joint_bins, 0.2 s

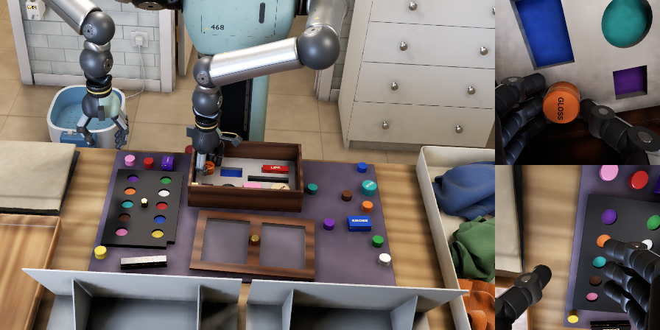R joints 138 61 -137 128 -74 14 49, 414 -333 177, 1 1 -100, -17 98 1, 50, tips 0 -35 145, 23 33 146, 0 33 146, -23 33 146. L joints 98 -4 -112 106 -66 2 1, 362 -76 48, -1 0 -100, 95 -31 -1, 30, tips 0 10 144, 23 -38 147, 0 -39 146, -23 -38 147. Torso joints 718. Base. Camera 1822 -46 1314, -76 4 -65, 1 100 6

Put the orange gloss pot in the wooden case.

128 128 128 128 128 128 128 101 128 128 128 128 128 128 128 128 128 128 128 128 127 128 127 127 129 127 127 31 128 128 128 128 128 128 128 128 128 128 128 128 128 128 128 128
